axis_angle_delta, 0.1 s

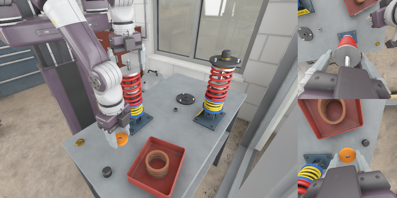R 535 -112 98, 0 0 -100, 17 -99 0, 51. L 443 39 265, -1 0 -100, -36 -93 0, 94. Base. Camera 838 -279 479, -57 59 -57, 74 67 -4

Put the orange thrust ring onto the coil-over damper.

right position: -0.4 0.6 5.2; rotation: -0.12 0.73 0.67 0.7; gripper: 4.1
left position: 0.0 0.1 1.3; rotation: -0.14 -0.99 -0.01 0.1
base: 0.0 0.0 0.0
